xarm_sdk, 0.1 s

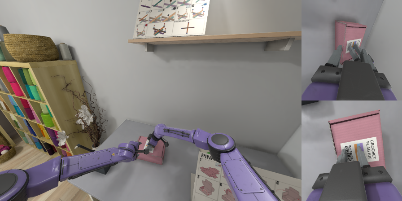R 664 -170 895, 25 35 -90, 84 -53 3, 34. L 608 -82 968, 60 -37 -71, 60 -37 71, 60. Base. Camera 138 -27 1539, 87 -26 -43, -29 -96 0
right.set_servo_cartesian([664.1, -170.3, 895.3, 178.2, -25.4, 58.5])
right.set_gripper_position(306)
left.set_servo_cartesian([607.8, -82.0, 967.6, 135.0, 0.0, 58.1])
left.set_gripper_position(541)
base.move(0.0, 0.0, 0.0)

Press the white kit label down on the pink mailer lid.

right.set_servo_cartesian([654.8, -181.1, 930.1, 178.2, -25.4, 58.5])
right.set_gripper_position(514)
left.set_servo_cartesian([608.6, -81.5, 967.1, 135.1, 0.0, 58.2])
base.move(0.1, 0.0, 0.0)
